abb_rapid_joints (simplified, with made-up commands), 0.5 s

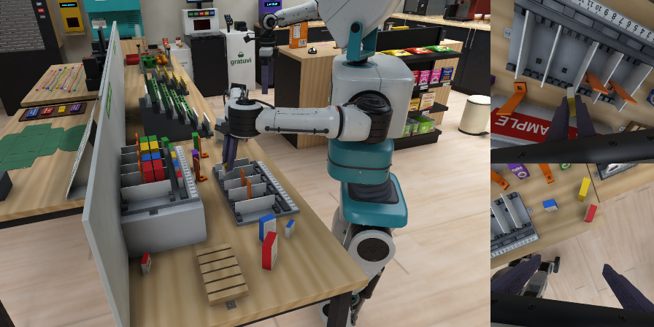R joints -16 134 23 106 -49 80 -152, 400 -334 291, 0 0 -100, 0 -100 0, 128. L joints 93 14 -96 91 82 -96 -43, 478 68 117, 13 22 -97, -87 49 0, 13. Torso joints 396. Base. Camera 176 1070 706, 20 -85 -49, -98 -22 -3
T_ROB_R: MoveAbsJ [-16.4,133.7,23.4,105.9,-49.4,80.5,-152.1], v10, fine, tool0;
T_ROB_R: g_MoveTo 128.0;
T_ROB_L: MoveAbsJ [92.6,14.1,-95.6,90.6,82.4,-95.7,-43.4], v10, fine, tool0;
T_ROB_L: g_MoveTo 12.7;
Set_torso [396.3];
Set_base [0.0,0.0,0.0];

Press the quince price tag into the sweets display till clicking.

T_ROB_R: MoveAbsJ [-16.6,133.5,23.2,106.3,-49.7,79.9,-152.0], v10, fine, tool0;
T_ROB_L: MoveAbsJ [90.8,3.3,-92.8,80.8,91.1,-102.2,-0.4], v150, fine, tool0;
T_ROB_L: g_MoveTo 0.0;
Set_torso [400.2];
Set_base [0.2,0.0,0.0];
